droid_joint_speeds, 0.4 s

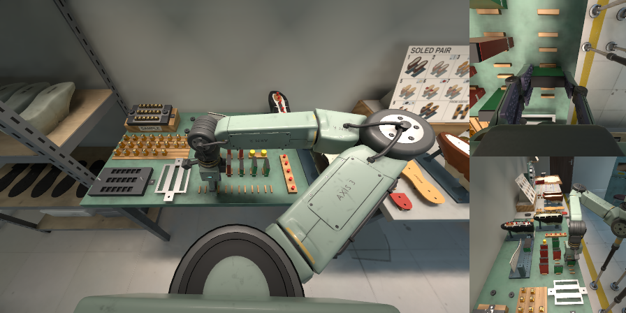R joints 57 105 -85 142 -77 81 -7, 516 81 40, 0 0 -100, -100 -3 0, 49. Torso joints 618. Base. Head 1 50. Camera 233 2 543, 64 1 -77, 2 -100 0

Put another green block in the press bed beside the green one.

[0.04, 0.08, 0.25, -0.06, 0.25, 0.11, -0.06, 0.63, 0.000, 0.000, 0.000, 0.000, 0.00, 0.00]
